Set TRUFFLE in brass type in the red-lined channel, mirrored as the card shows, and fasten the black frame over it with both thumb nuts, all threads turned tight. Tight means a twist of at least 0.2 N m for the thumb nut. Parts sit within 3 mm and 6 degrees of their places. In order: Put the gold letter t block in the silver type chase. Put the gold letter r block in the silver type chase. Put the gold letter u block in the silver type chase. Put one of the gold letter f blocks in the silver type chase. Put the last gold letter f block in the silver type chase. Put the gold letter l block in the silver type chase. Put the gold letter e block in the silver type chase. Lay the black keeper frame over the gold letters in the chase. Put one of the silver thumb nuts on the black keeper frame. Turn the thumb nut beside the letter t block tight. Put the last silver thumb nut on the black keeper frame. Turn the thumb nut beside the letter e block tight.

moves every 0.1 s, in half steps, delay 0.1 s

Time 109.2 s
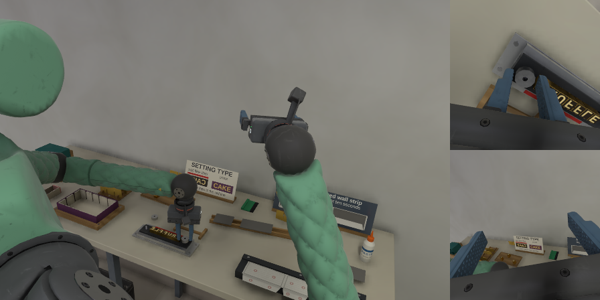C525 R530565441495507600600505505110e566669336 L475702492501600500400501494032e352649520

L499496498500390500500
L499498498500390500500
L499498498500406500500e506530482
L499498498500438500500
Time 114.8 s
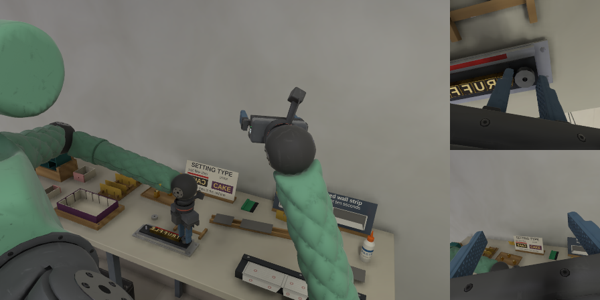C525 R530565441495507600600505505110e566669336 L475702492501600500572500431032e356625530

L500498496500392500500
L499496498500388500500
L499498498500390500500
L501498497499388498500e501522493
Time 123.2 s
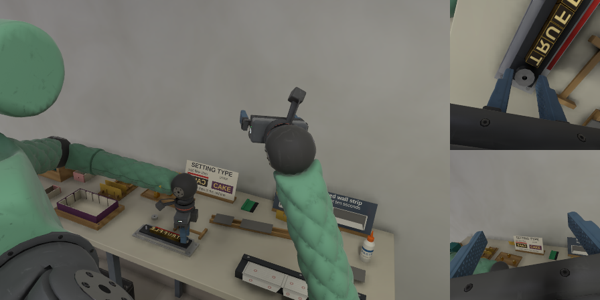C525 R530565441495507600600505505110e566669336 L475702492501600500506500600032e353637526

L499500498502480499500
L501504497
L501506497500500500500
L499506498
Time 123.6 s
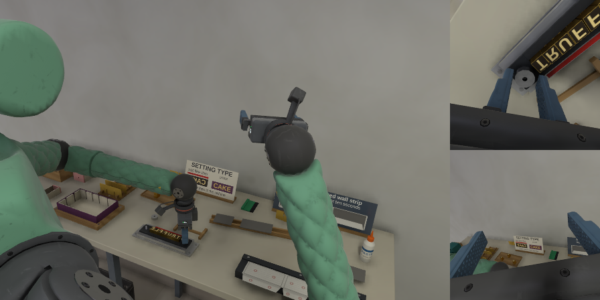C525 R530565441495507600600505505110e566669336 L475703492501600500486500599032e353639525

hold
L500498496500500500468
L500496496
hold
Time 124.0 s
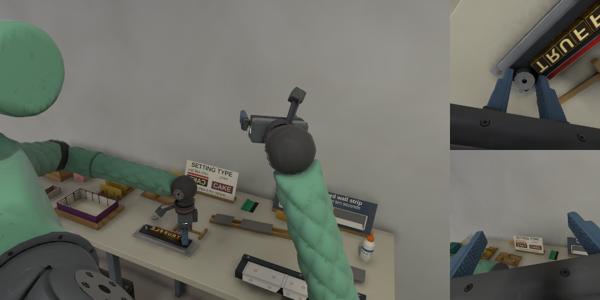C525 R530565441495507600600505505110e566669336 L475704492501600500485500599032e353639525

hold
L499496498500506500500
L499496498502536499500
L499496498502570499500
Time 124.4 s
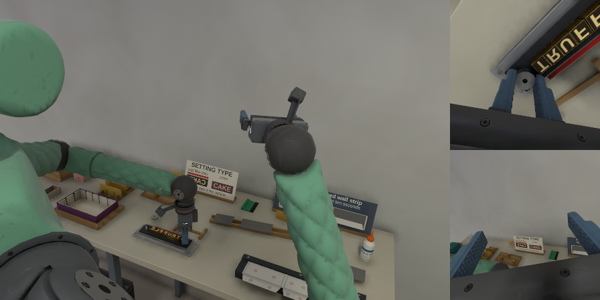C525 R530565441495507600600505505110e566669336 L475704492501600500487501599024e353639525

L499496498503586501500e515480511
L499496498503588501500
L499496498502586499500
L499496498500582500500
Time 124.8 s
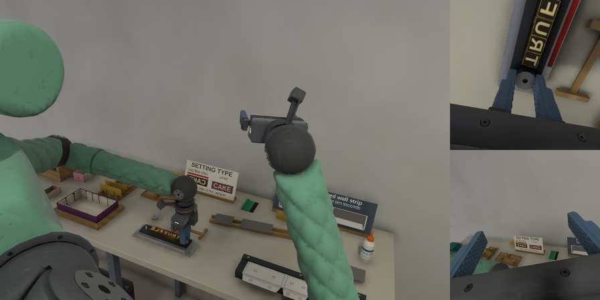C525 R530565441495507600600505505110e566669336 L475704492501600500545500589024e354635526

L499496498500564500500
L499496498502542499510
L499496498502520499508
L499496498500506500500
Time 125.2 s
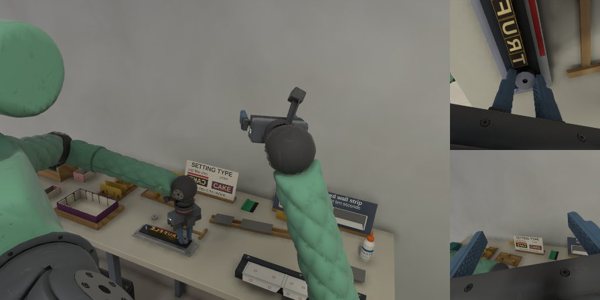C525 R530565441495507600600505505110e566669336 L475704492501600500581499558029e354633527

hold
L501498497500494500500
L501498497500462500500
L498496496500430500500
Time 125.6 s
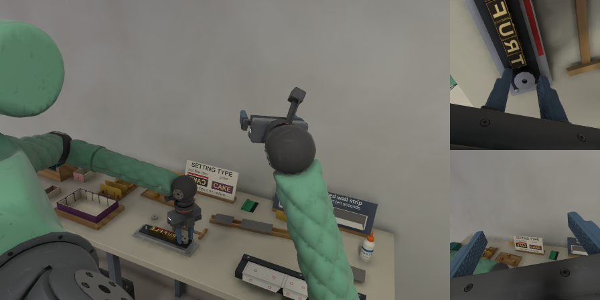C525 R530565441495507600600505505110e566669336 L475704492501600500582499558034e354633527

L498496496500414500500e507516495
L501496497500412500500
L501498497500412500500
L499498498500418500500
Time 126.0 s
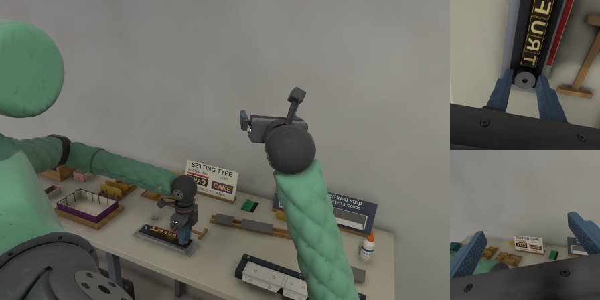C525 R530565441495507600600505505110e566669336 L475704492501600500535500593032e354636526

L499496498500434500500
L500498496500460500468
L501498497500480500500
hold
